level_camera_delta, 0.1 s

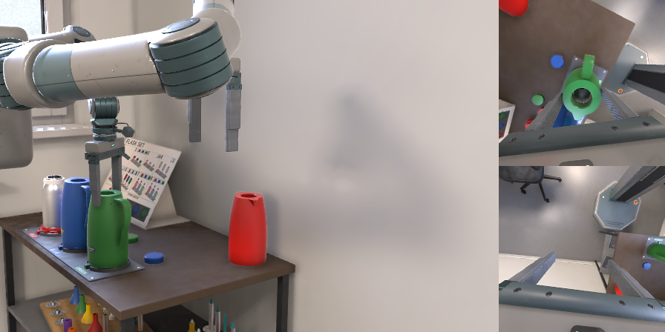R -70 181 1211, 0 100 0, -58 0 82, 128. L -396 418 1677, 0 100 1, -35 1 -94, 92. Base. Camera 626, 0 19 98, 100 -2 0

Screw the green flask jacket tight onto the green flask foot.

R500500500 L500501500499537501490 B500500500
